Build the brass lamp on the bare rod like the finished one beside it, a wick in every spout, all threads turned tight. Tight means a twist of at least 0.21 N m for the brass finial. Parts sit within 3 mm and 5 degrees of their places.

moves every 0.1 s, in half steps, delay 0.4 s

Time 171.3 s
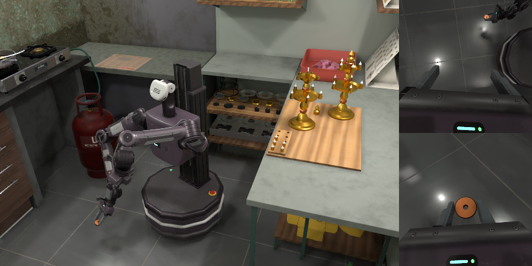C531 R325910678447574460439499579046e339799754 L398768577470593520555500584110e481714610

R499406548500476500500
R499406551500476500500
R498406553500478500500
R498406553500478500500
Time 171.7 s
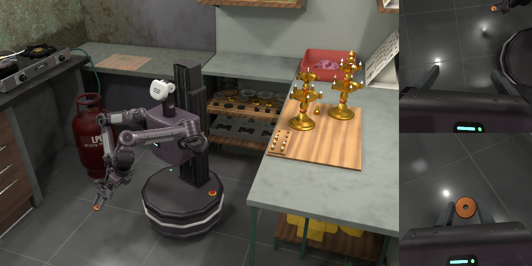C531 R325889689455574451426499567046e340781775 L398768577470593520555500584110e481714610

R499406551500478500500e593454569
R499406551500480500500
R499406551498480499500
R498406553500480500500
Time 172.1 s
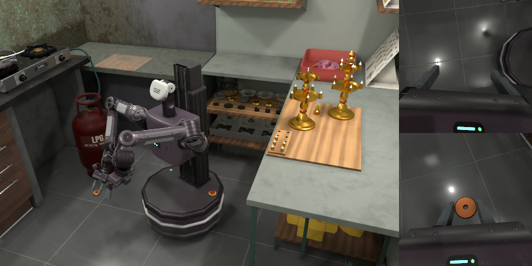C531 R325869700464575444415499553046e354765796 L398768577470593520555500584110e481714610

R498408550500480500500
R499412546500482500500e564474514
R498430534500486500500e545484509
R497450523500490500500
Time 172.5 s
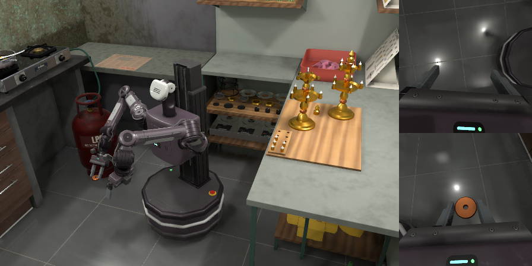C531 R325848711474574438408500538046e375755809 L398768577470593519555500584110e481714610

R497474513500494500500
R499490504
hold
hold
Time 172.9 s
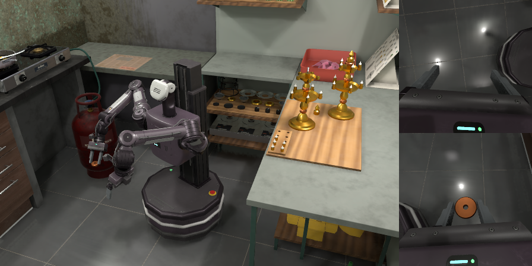C531 R325830721483574436403499525046e389749813 L398768577470593519555500584110e481714610

R500496500 L502496501
R500492500e497496500 L502492501e497494500
R502484501e497488500 L503486500e497488500
R502478501e497480500 L503480500e498482499
R502474501e497476500 L503474500e498476499
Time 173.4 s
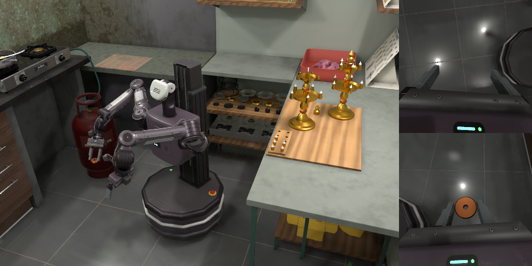C531 R325827722484575435403499523046e391747813 L398768577470593519555500584110e481714610

R500466500e497470500 L502468501e498468499
R501460498e497462500 L502464501e497462500
R501456498e498458499 L503458500e496460502
R502450501e503460500 L503452500e492458504
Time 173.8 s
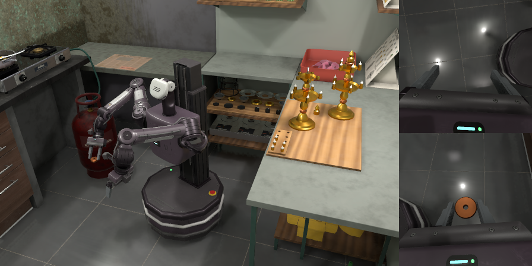C531 R324824722484575435403499523046e391745813 L398765577470593519555500584110e481711610

R502448501e503460500 L503450500e492458504
R502452501e500460500 L502454501e493458502
R503460500e497462500 L500458500e497460500
R501458498e497460500 L500458500e497460500
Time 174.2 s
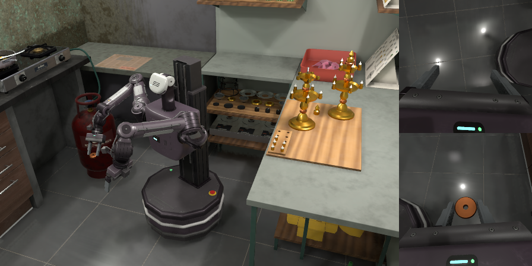C531 R324816722484575435403499523046e391737813 L398757577470593519555500584110e481703610

R500460500e496460499 L503460500e498462499
R502460501e497460500 L503460500e498462499
R502456501e498460499 L503460500e498460499
R503454500e498458499 L502458501e497460500
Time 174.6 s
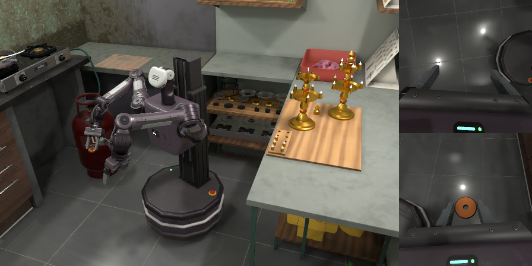C531 R324806722484575435403499523046e392728813 L398747577470593519555500584110e480694611

R503458500e497460500 L504460501e497462500
R502460501e497462500 L503460500e497462500
R502460501e497462500 L503462500e497462497
R501456498e497460500 L502458501e496460499
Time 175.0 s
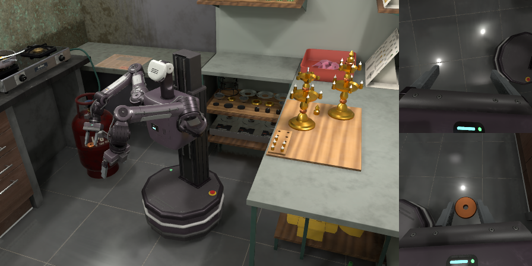C531 R324797722484575435403499523046e392719813 L398738577470593519555500584110e480685611

R501456498e497460500 L502458501e497460500
R502460501e497460500 L503458500e497460500
R502456501e498460499 L503458500e497460500
R503456500e498460499 L503458500e496460499
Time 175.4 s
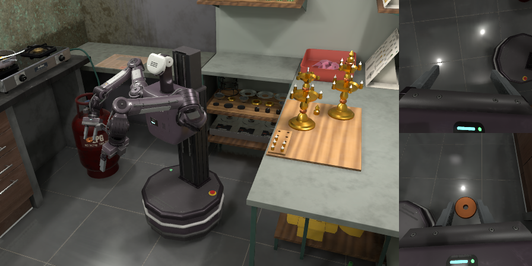C531 R324788722484575435403499523046e392710813 L398730577470593519555500584110e480676611

R503458500e497460500 L503458500e497460497
R503456500e497458500 L503456500e498458499
R502456501e497456500 L503458503e498458499
R502454501e498458499 L503458503e497460500
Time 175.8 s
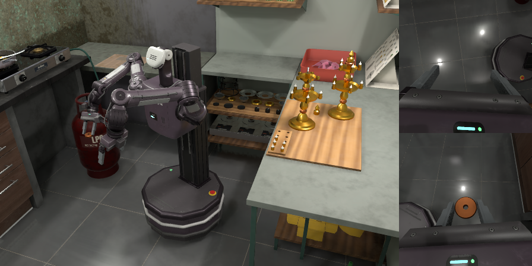C531 R324779722484575435403499523046e392701813 L398720577470593519555500584110e480667611

R502456501e498460499 L503458500e494462501
R503458500e497462500 L503458500e496462499
R503458500e497462500 L503458500e497460500
R503458500e496460499 L503460500e497460500
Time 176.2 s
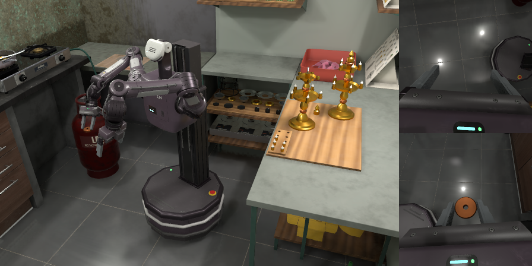C531 R324770722484575435403499523046e392692813 L398711577470593519555500584110e480657611

R503456500e497460500 L503460500e497460500
R502456501e497460500 L503458500e497460500
R502456501e497458500 L504456501e497460500
R502458501e496460499 L503458503e496462499
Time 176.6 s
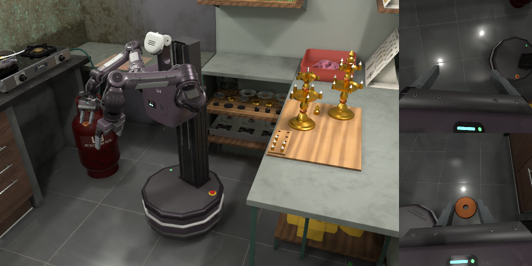C531 R324761722484575435403499523046e392683813 L398702577470593519554500584110e480648611

R503458500e496462499 L502460501e496462499
R503460500e496462499 L503462500e497462497
R503456500e497460500 L503458500e497460500
R503456500e496460499 L504458501e497460500
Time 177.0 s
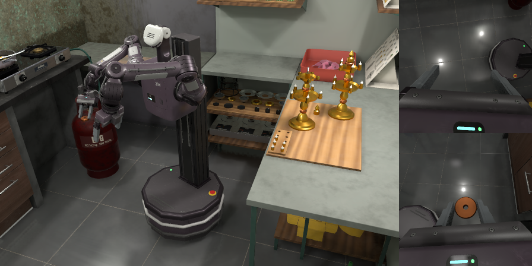C531 R324752722484575435403499523046e392674813 L398693577470593519555500584110e480639611

R503456500e496460499 L504458501e497460500
R503456500e496460499 L503458500e496460499
R502456501e496458499 L503458500e496458499
R502460501e496458499 L503462500e498460499
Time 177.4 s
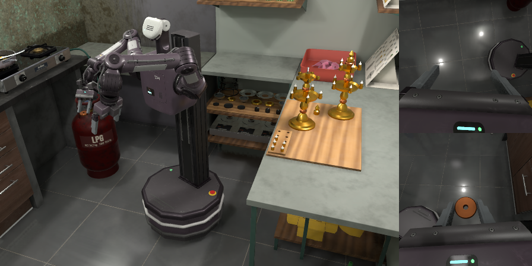C531 R324743722484575435403499523046e392665813 L398684577470593519555500584110e480631611

R503466500e493460499 L504466501e501464496
R503472500e493466499 L504472501e501470493
R502476501e494476501 L503480500e498478496
R503482500e497488500 L503488500e496486499
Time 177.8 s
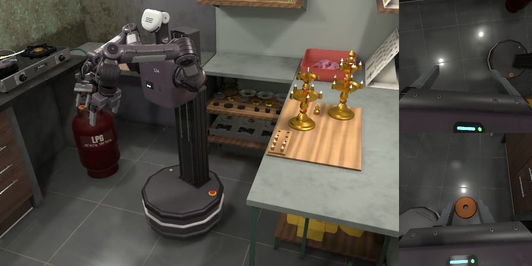C531 R324734722484575435403499523046e392656813 L398675577470593519555500584110e480621611

R503490500e497496500 L504492501
hold
hold
hold
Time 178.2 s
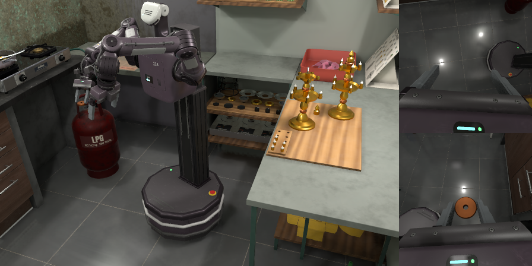C531 R324728722484574435403499523046e391648813 L398669577470593519555500584110e481614610

R503492500 L503494500
R503482500e498484499 L503484500e494486501
R503468500e496468499 L504468501e496470499
R503454503e497458500 L504456501e494460501
R503446503e502458501 L504448501e491454505
